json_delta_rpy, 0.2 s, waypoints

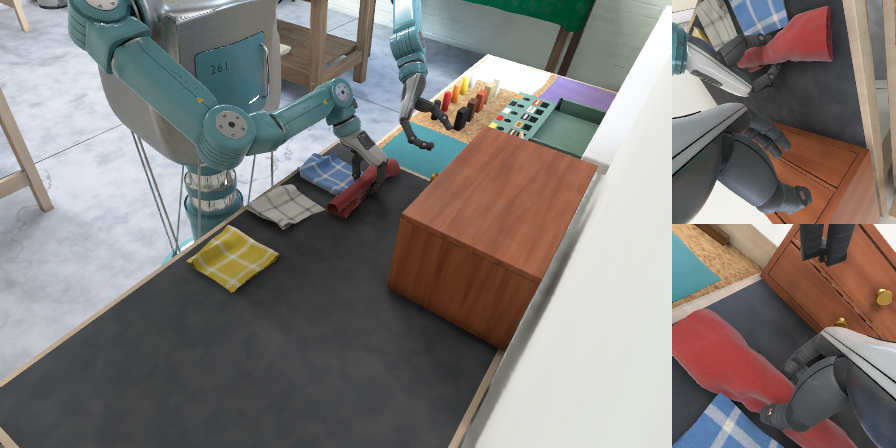R 463 104 18, 0 0 -100, 100 5 0, 23, tips 14 21 125, 20 58 126, 4 60 127. L 558 221 141, 91 4 -42, 17 88 45, 50, tips 15 -14 124, 21 -79 125, 4 -80 125. Base. Camera 926 -669 687, -43 61 -67, 78 62 6

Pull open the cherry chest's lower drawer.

{"right": {"position": {"x": -0.9, "y": 0.5, "z": -1.0}, "grip": 0.09, "thumb": {"thumb_x": 2.4, "thumb_y": 25.7, "thumb_z": -6.9}, "index": {"index_x": -0.3, "index_y": -14.4, "index_z": -5.6}, "middle": {"middle_x": 1.1, "middle_y": -9.4, "middle_z": -3.9}}, "left": {"position": {"x": 0.1, "y": 0.0, "z": 0.0}, "thumb": {"thumb_x": 0.1, "thumb_y": -0.1, "thumb_z": 0.0}, "index": {"index_x": 0.0, "index_y": -0.1, "index_z": 0.0}, "middle": {"middle_x": 0.0, "middle_y": 0.4, "middle_z": 0.0}}}
